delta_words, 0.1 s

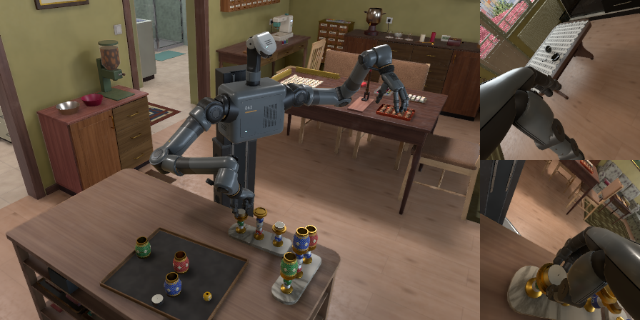R 20 903 1206, 1 100 0, 67 0 74, 32, tips 16 21 124, 26 70 125, 6 68 125, -14 43 57. L 653 571 1534, 0 100 0, -49 0 87, 96, tips 17 13 122, 29 -106 123, 6 -107 125, -18 -107 121. Camera 1020, 1 49 87, 100 -2 0

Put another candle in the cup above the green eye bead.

R up 8 near 1 tipaway 0 open 3t500499500i500503500m500503500r500500500 L right 0
